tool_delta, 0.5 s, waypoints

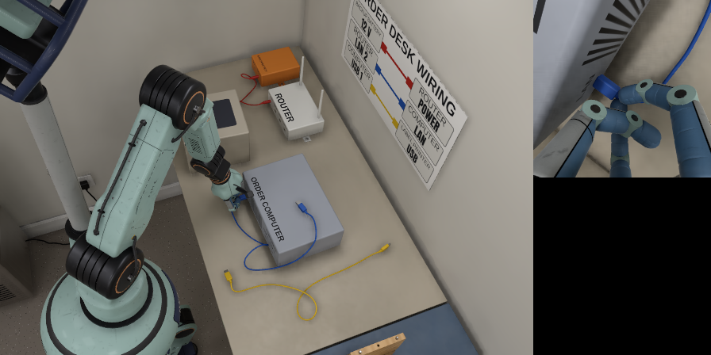R -78 1281 782, 27 96 8, -87 28 -41, 13, tips 0 28 102, 7 1 135, -8 1 135. Base. Camera 1308, 1 83 56, 100 -1 0

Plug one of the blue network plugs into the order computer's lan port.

R501501499500500500514t500500498i511507505m490506504 B500500500
